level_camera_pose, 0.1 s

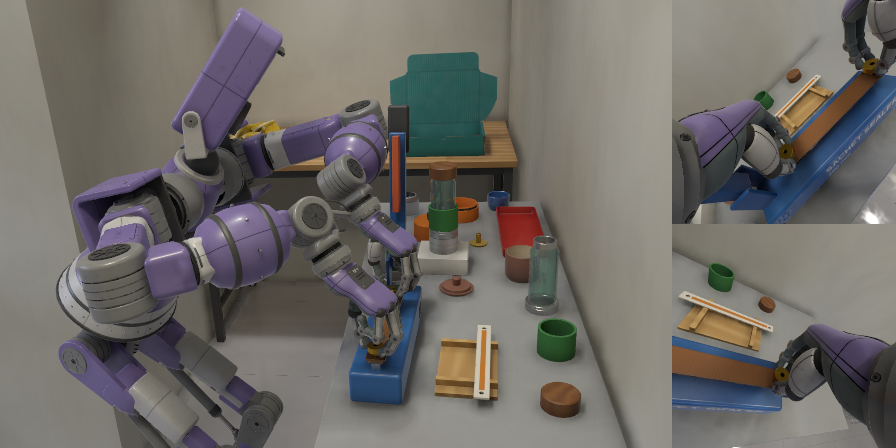R 26 581 953, -1 100 0, 85 0 -53, 19, tips 16 29 124, 24 64 125, 6 63 125, -10 40 64. L 70 582 1148, -1 100 -1, -88 0 47, 21, tips 15 -27 124, 24 -62 125, 6 -63 125, -10 -40 66. Base. Camera 682, -2 37 93, 100 6 0
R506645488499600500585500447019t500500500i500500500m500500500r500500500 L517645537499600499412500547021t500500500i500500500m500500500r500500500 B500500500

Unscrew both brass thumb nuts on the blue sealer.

R507645488500600500599500487004t500515496i499492498m501494498r500500497 L517645537500600500400500506005t501490497i499506498m500506497r500500497
